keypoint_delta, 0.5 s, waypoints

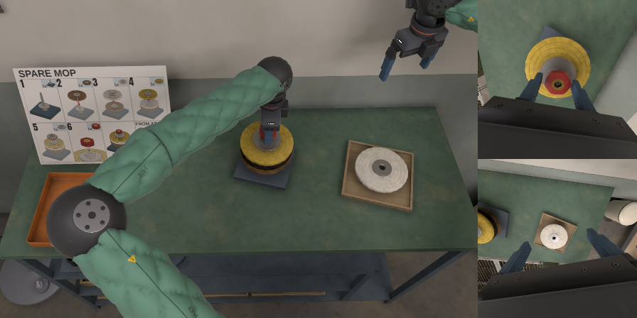R 412 696 706, 0 100 0, 94 0 35, 110. L 70 836 617, -1 100 0, 1 0 100, 57. Camera 1007, -1 85 53, 100 1 0

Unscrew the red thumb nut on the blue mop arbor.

R500500500500499500500499500 L500502500569499458433500543
